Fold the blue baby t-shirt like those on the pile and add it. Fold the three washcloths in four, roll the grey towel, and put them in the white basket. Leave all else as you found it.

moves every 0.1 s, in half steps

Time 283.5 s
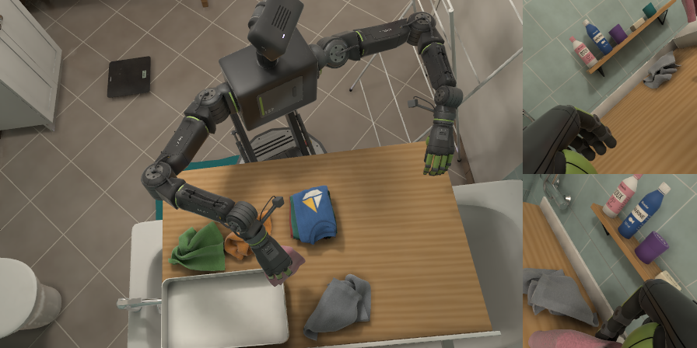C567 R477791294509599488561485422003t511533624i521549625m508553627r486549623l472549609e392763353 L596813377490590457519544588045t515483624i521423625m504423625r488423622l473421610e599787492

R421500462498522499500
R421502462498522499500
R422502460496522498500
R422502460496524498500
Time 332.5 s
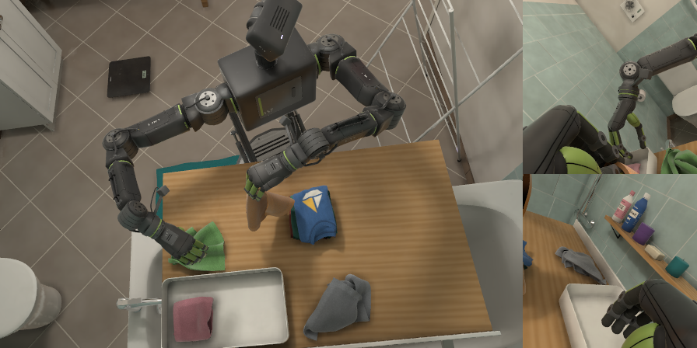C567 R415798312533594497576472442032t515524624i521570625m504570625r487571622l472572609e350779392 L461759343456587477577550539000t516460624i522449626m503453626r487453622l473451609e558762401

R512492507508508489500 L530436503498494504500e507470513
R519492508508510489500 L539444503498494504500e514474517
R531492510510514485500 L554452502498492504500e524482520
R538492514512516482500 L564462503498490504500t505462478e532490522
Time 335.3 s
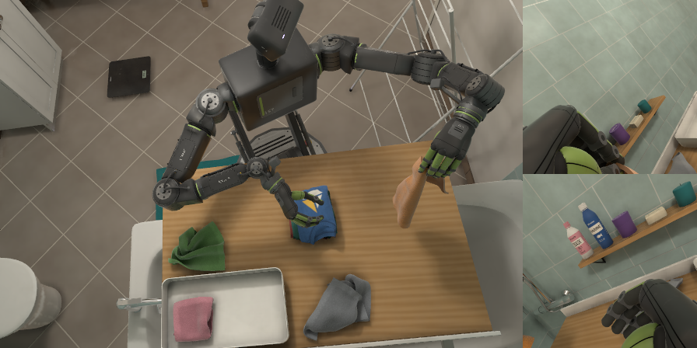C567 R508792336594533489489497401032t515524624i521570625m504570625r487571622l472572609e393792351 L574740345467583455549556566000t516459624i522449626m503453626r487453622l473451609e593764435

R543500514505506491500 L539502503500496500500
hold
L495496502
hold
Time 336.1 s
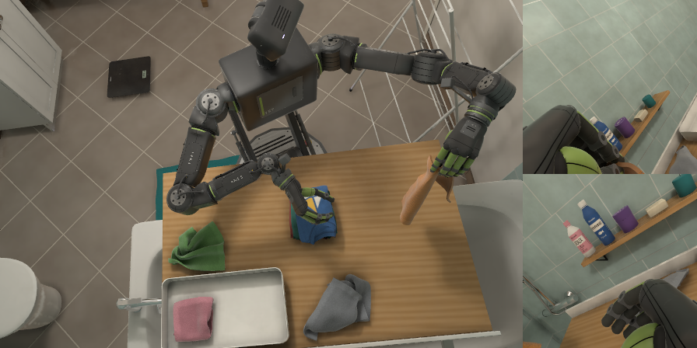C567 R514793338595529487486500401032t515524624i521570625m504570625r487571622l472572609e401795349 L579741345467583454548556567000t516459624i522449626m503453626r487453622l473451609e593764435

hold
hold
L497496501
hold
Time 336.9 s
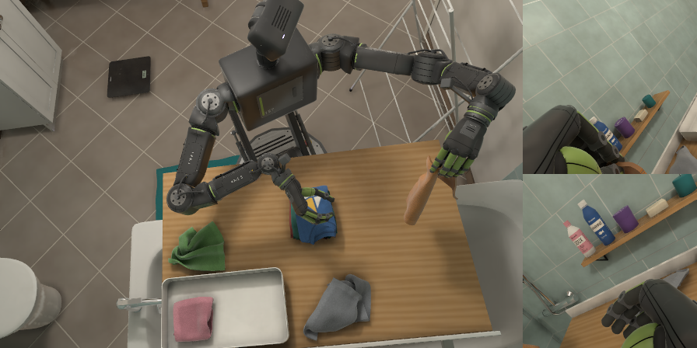C567 R514792338595529487487500401032t515524624i521570625m504570625r487571622l472572609e401795349 L579741345467583454548556567000t516459624i522449626m503453626r487453622l473451609e593764435

hold
hold
hold
hold
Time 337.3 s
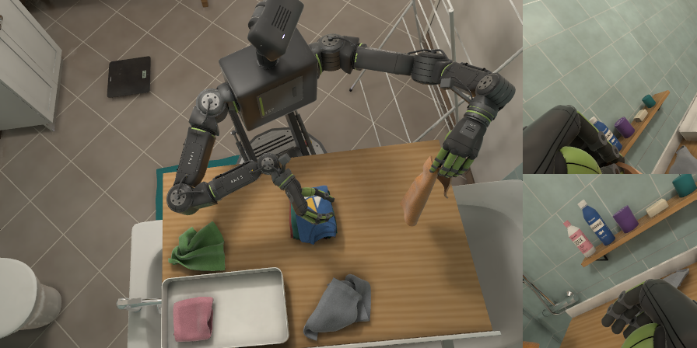C567 R514792338595529487486500401032t515524624i521570625m504570625r487571622l472572609e401795349 L579741345467583454548556567000t516459624i522449626m503453626r487453622l473451609e593764435

hold
hold
hold
hold
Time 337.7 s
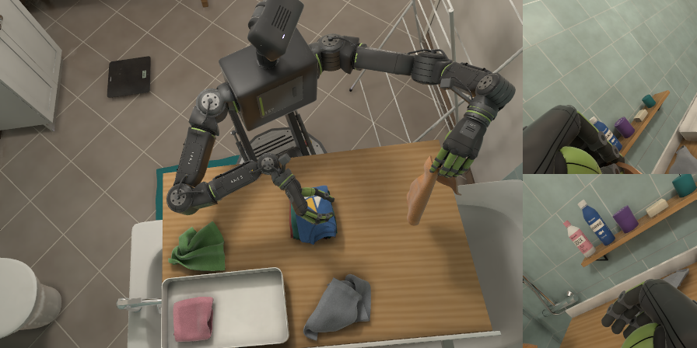C567 R514792338595529487486500401032t515524624i521570625m504570625r487571622l472572609e401795349 L579741345467583454548556567000t516459624i522449626m503453626r487453622l473451609e593764435

hold
hold
hold
hold
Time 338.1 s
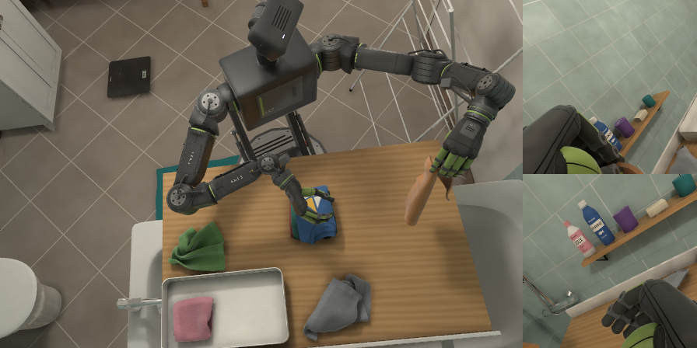C567 R514792338595529487486500401032t515524624i521570625m504570625r487571622l472572609e401795349 L579741345467583454548556567000t516459624i522449626m503453626r487453622l473451609e593764435

hold
hold
hold
hold
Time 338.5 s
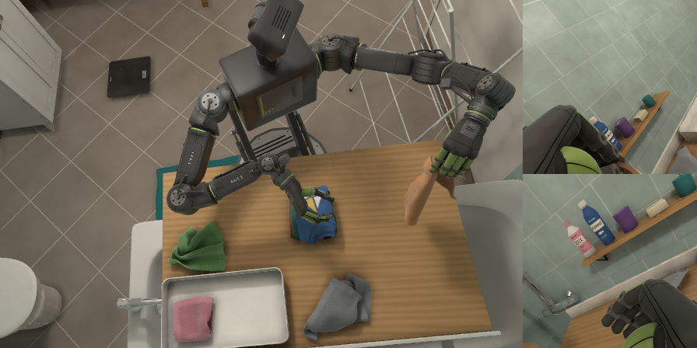C567 R514792338595529487486500401032t515524624i521570625m504570625r487571622l472572609e401795349 L579741345467583454548556567000t516459624i522449626m503453626r487453622l473451609e593764435

hold
hold
hold
hold
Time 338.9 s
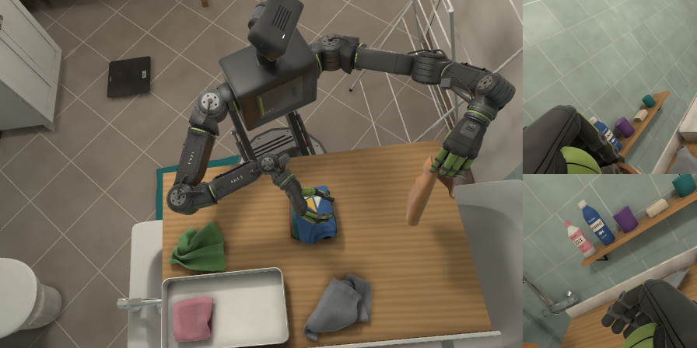C567 R514792338595529487486500401032t515524624i521570625m504570625r487571622l472572609e401795349 L579741345467583454548556567000t516459624i522449626m503453626r487453622l473451609e593764435

hold
hold
hold
hold
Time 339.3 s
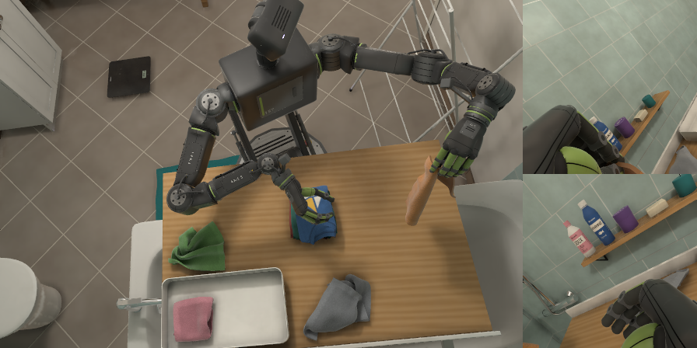C567 R514792338595529487486500401032t515524624i521570625m504570625r487571622l472572609e401795349 L579741345467583454548556567000t516459624i522449626m503453626r487453622l473451609e593764435

hold
hold
hold
hold
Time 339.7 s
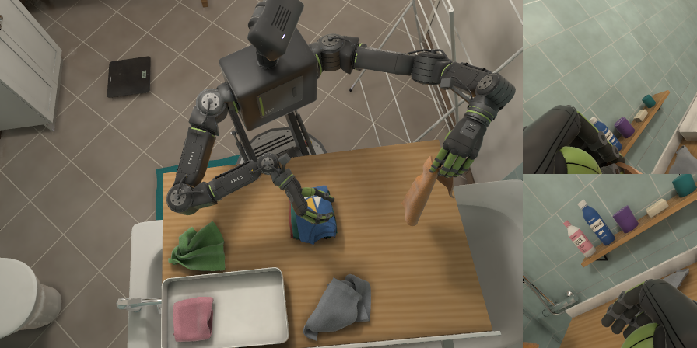C567 R514792338595529487486500401032t515524624i521570625m504570625r487571622l472572609e401795349 L579741345467583454548556567000t516459624i522449626m503453626r487453622l473451609e593764435

hold
hold
hold
hold
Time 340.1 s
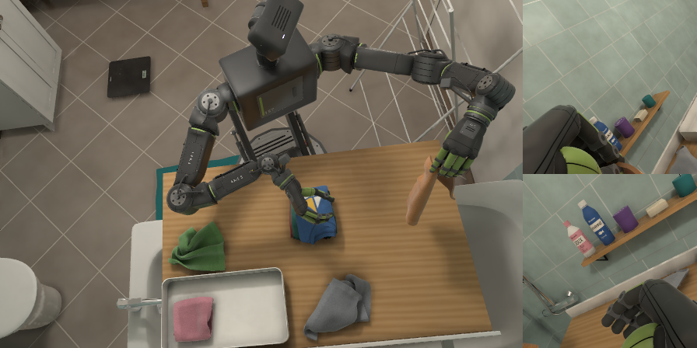C567 R514792338595529487486500401032t515524624i521570625m504570625r487571622l472572609e401795349 L579741345467583454548556567000t516459624i522449626m503453626r487453622l473451609e593764435

hold
hold
hold
hold
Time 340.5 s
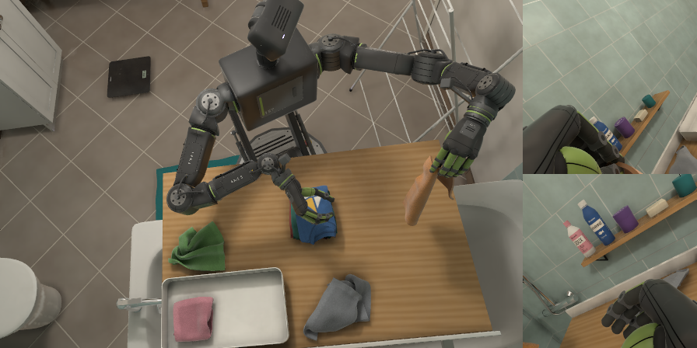C567 R514792338595529487486500401032t515524624i521570625m504570625r487571622l472572609e401795349 L579741345467583454548556567000t516459624i522449626m503453626r487453622l473451609e593764435

hold
hold
hold
hold
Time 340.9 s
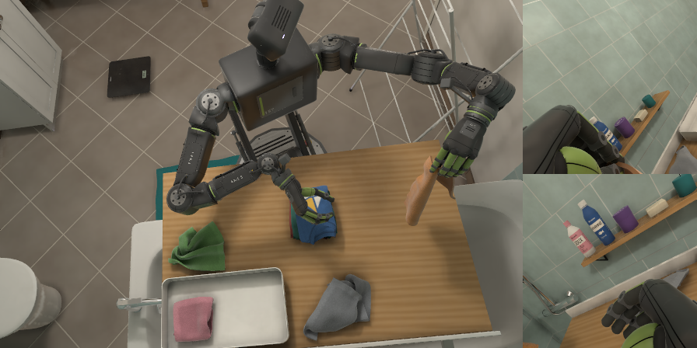C567 R514792338595529487486500401032t515524624i521570625m504570625r487571622l472572609e401795349 L579741345467583454548556567000t516459624i522449626m503453626r487453622l473451609e593764435

hold
hold
hold
hold
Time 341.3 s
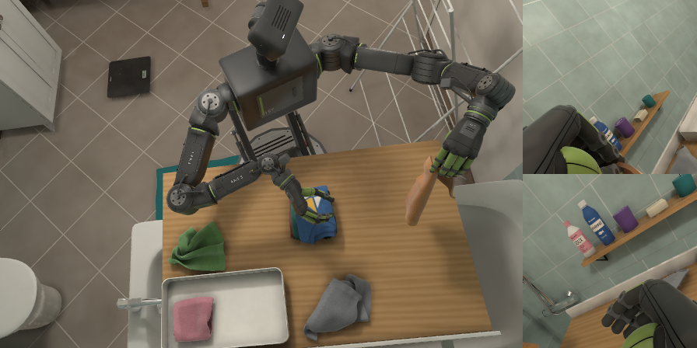C567 R514792338595529487486500401032t515524624i521570625m504570625r487571622l472572609e401795349 L579741345467583454548556567000t516459624i522449626m503453626r487453622l473451609e593764435

hold
R516498504502504501500t500498500i500502500m500502500r500502500l500502500 L495498502500490500500
R532500508501506503500e551498486 L492498502500482500500
R541500513499504502500t500498500 L494498503500480500500
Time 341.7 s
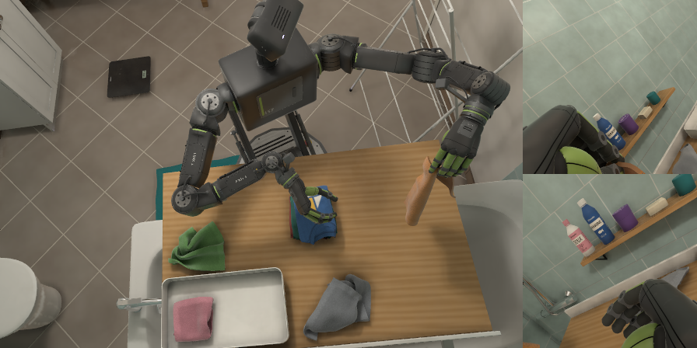C567 R516793338594530486485500401033t515523624i521571625m504571625r487572622l472573609e406795348 L578741345470583453545556570000t516459624i522449626m503453626r487453622l473451609e594765438

R540500510499504502500e558514493 L494496503497480501500
R538500509502506501500e561526497 L491496504497478501500
R537500511500506500500 L489496503500478500500
R537500511500506500500 L489496503500480500500
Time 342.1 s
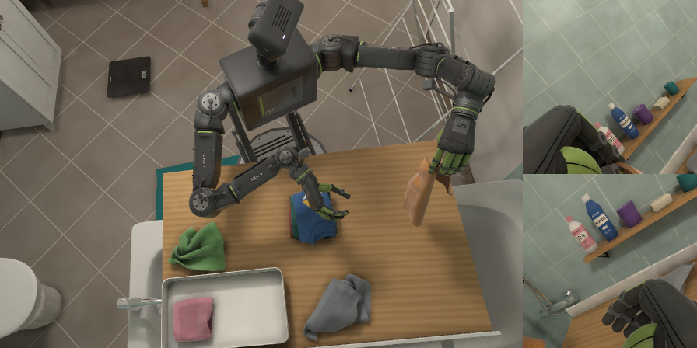C567 R527793340593531481480500402036t515522624i521572625m504572625r487572622l472574609e419798347 L578741345478582447531557576000t516459624i522449626m503453626r487453622l473451609e596765443

R536500508501506503500 L490498501500480500500e506490523
R536500508 L490496501500478500500e504488518
R536500508500504500500 L490494501500480500500e501490510
R535500507500506500500 L490496501499480497500
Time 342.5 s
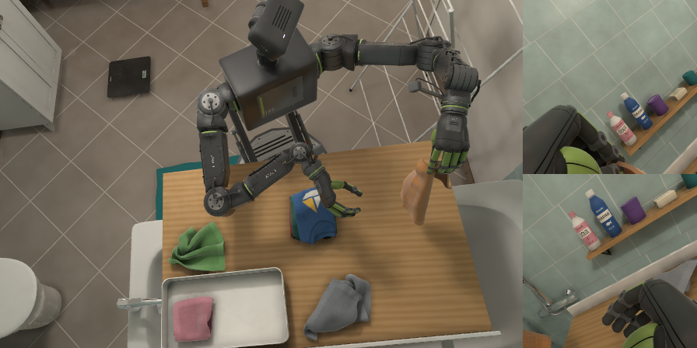C567 R535794342592532478477500403036t515522624i521572625m504572625r487573622l472574609e431799347 L577741345486582445519557580000t517459624i522449626m503454625r487453622l473451609e597763447

R533500506500506500500e549514510 L490498501499478497500
R531500505500506500500e547524514 L490498501500478500500
R529502504500506500500e544518515 L490496501500480500500t504463479
R529502504500506500500 L490496501500480500500
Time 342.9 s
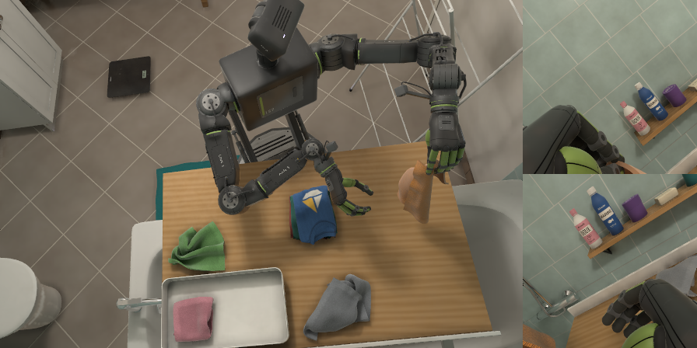C567 R543794343591533474473500404036t515522624i521572625m504572625r487573622l472574609e441802350 L576741345496582443506557582000t517458624i522449626m503454625r487453622l473451609e597761449

R531500505499504502500 L488496501500480500500i496525487
R531502505501504503500 L488498501500480500500
R529502504502506501500 L490498501500478500500
R529502504500506500500 L490496501500478500500
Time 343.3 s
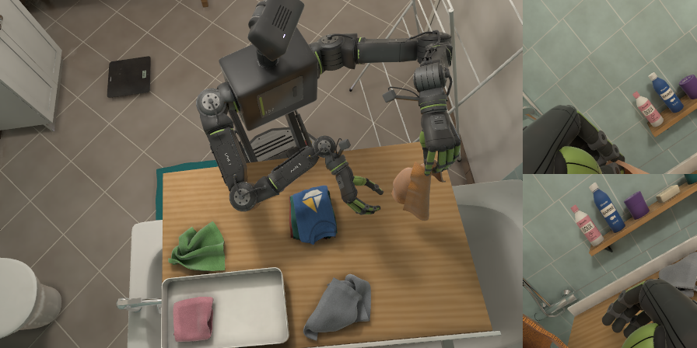C567 R550795343589534471469500405036t515522624i521572625m504572625r487573622l472574609e450802352 L575741345505582444492557582000t517458624i522448626m503454625r487453622l473451609e596759449

R529500504500504500500 L488496501501480498500
R517498502 L491498500501488498500
R504498502500502500500
L496498503
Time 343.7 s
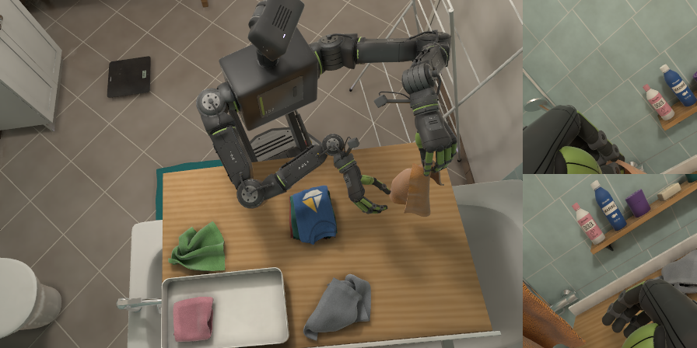C567 R555796344588535469467500406036t515522624i521572625m504572625r487573622l472574609e455802354 L574741345511583445485556581000t517458624i522448626m503455625r487453622l473451609e595757447

hold
hold
hold
R496496500e497494496
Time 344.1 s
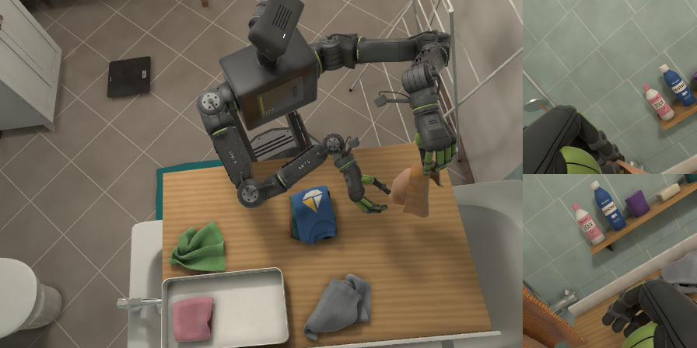C567 R555796344588535468466500406036t515522624i521572625m504572625r487573622l472574609e455802354 L574741345511583445485556581000t517458624i522448626m503455625r487453622l473451609e596757447

R494496499e496494495 L495496502
hold
hold
hold
